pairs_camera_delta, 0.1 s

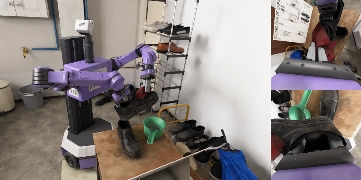R -52 102 983, 25 75 61, -79 52 -33, 76. L 66 2 995, -10 99 -13, -49 6 87, 11. Base. Camera 1277, 6 -90 -43

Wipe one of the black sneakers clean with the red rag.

R: position x=+0 y=-2 z=-1 rotation rx=-1.1 ry=+0.2 rz=-1.8 grip=+18 | L: position x=+48 y=-15 z=+31 rotation rx=+0.4 ry=+0.2 rz=-0.2 grip=-5 | base forward=+0 left=+0 turn_left=+0.0
